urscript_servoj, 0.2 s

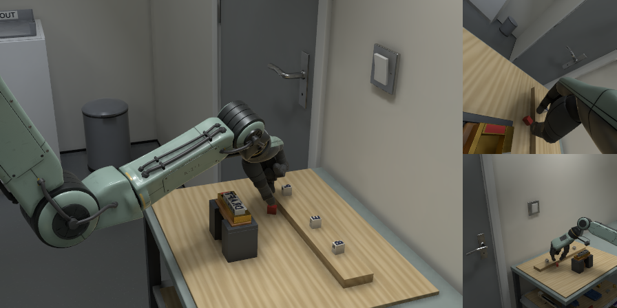R joints -10 17 90 22 -66 -56, 684 187 64, 32 -8 -94, 50 86 10, 10, tips 19 35 148, 21 77 150, 8 53 89, -13 48 80. Torso joints 694. Base. Camera 151 -805 676, 37 83 -42, 91 -40 1
servoj([-0.1807, 0.2987, 1.5658, 0.3926, -1.1592, -0.9819])
rq_move(232)
set_thumb([0.019, 0.035, 0.148])
set_index([0.021, 0.077, 0.150])
set_middle([0.008, 0.053, 0.089])
set_ring([-0.013, 0.048, 0.080])
set_torso([0.694])
set_base([0.000, 0.000, 0.0000])

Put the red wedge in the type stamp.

servoj([-0.2142, 0.3338, 1.5027, 0.3108, -1.1812, -0.9568])
rq_move(231)
set_thumb([0.019, 0.036, 0.148])
set_index([0.020, 0.077, 0.150])
set_middle([0.008, 0.053, 0.090])
